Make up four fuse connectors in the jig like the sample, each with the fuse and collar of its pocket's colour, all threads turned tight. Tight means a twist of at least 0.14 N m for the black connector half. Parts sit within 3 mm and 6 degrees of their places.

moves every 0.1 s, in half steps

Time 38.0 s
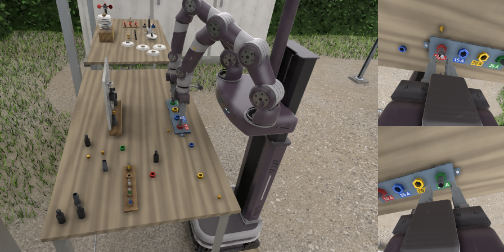C536 R494680580499600500488500599047e514557572 L508674519499600500480500598027e538560496

L512440447
L519464414
Re501500498 L523488396e503466446
L525506392
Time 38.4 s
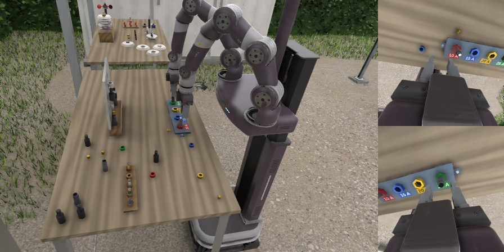C536 R494680579499600500488500599047e514557572 L511668501500600501480499598034e542550485

L528516391
L530520392
L531520393
L536520394
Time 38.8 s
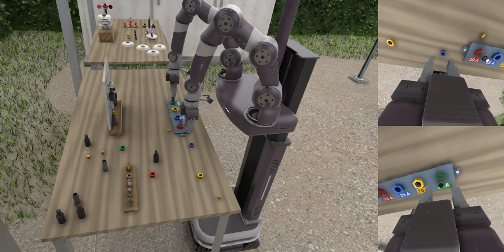C536 R494680580499600500488500599047e514557572 L517672479500600501480499598034e540549474

R504498498 L539520393
L539520393
L538522395
L539522396
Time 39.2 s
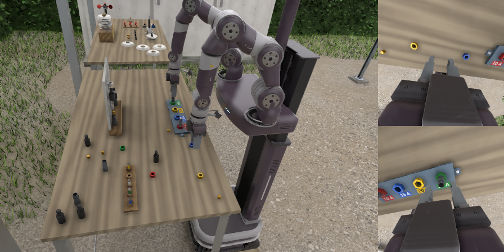C536 R494681579499600500488500599047e514557572 L524677458500600501480499598034e539550459

L544520396
L547520395
L551522396
L549522399
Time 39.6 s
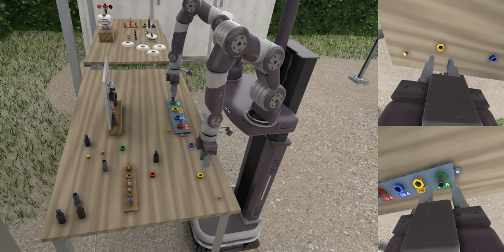C536 R494680579499600500488500599047e514557572 L534682436500600501480499598034e538554440

L547518398
L545516399
L545518410497500498500
L539518421
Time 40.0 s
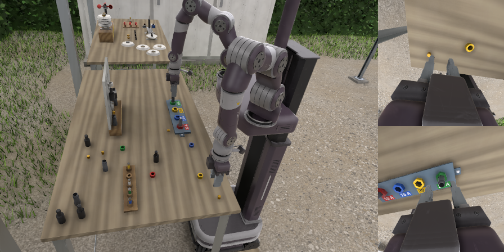C536 R494680579499600500488500599047e514557572 L544687417500600501480499598034e547559422

L530516441
L520514458
L511510474
L505506487
